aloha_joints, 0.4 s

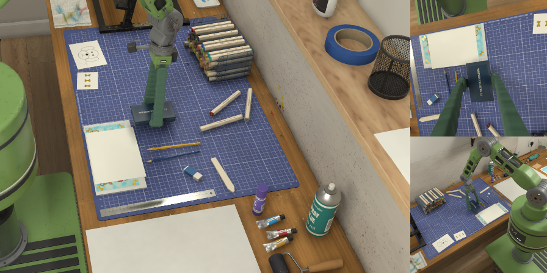R joints 73 59 94 -7 36 22, 204 -526 69, -10 12 -99, 99 1 -10, 83. Torso joints 104. Camera -1093 -233 1306, 66 -24 -71, -27 -96 8
[1.282, 1.033, 1.635, -0.114, 0.621, 0.379, 0.59, 0.104]

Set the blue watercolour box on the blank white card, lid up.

[1.335, 0.950, 1.873, -0.165, 0.467, 0.381, 0.49, 0.104]
